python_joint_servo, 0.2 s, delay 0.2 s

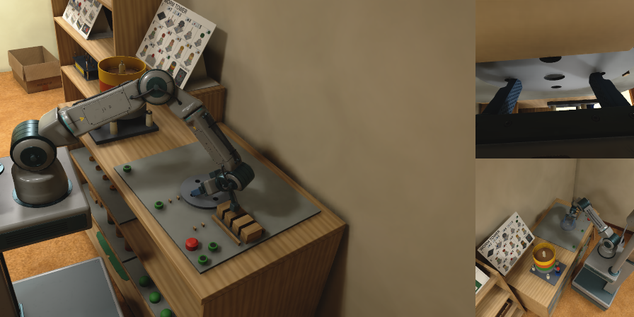R joints 9 59 -29 85 56 86 20, 557 -112 31, -11 70 -71, -99 -16 -1, 90. Torso joints 447. Camera 21 -1099 942, 45 69 -57, 87 -48 11
arm.servo_j([0.155, 1.030, -0.501, 1.489, 0.981, 1.506, 0.351])
arm.gripper.move(0.090)
torso.move(0.447)

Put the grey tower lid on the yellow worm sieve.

arm.servo_j([0.073, 0.870, -0.510, 1.615, 0.957, 1.501, 0.410])
arm.gripper.move(0.080)
